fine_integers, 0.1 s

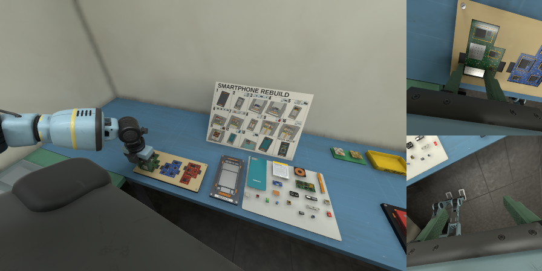R 335 -384 1141, 0 0 -100, 0 -100 0, 110. L 366 443 844, -1 0 -100, 17 -99 -1, 42. Base. Head 29 43. Camera 154 40 1380, 64 35 -68, 48 -88 0
33483,-38406,114141,31382,12,27,11000,36562,44310,84444,-31251,-2690,115,4163,0,0,0,4991,7508

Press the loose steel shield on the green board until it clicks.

33481,-38404,114145,31383,13,28,11000,36562,44312,84595,-31257,-2690,118,5262,1,-11,0,4988,7508
